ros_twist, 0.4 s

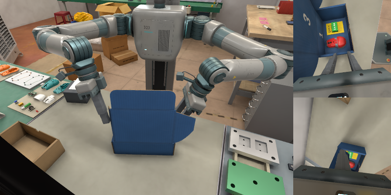R 701 -94 153, 20 27 -94, -96 -15 -25, 0. L 599 157 90, 7 -38 -92, -99 -17 -1, 44. Base. Camera 1077 146 595, -76 -17 -63, -21 98 -1

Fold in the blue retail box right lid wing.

right_twist: {linear: {x: 0.010, y: 0.137, z: -0.001}, angular: {x: -0.12, y: -0.44, z: -0.08}}
right_gripper: {position: 0.000}
left_twist: {linear: {x: 0.000, y: 0.001, z: 0.000}, angular: {x: 0.00, y: 0.00, z: 0.00}}
left_gripper: {position: 0.044}
cmd_vel: {linear: {x: 0.000, y: 0.000}, angular: {z: 0.000}}
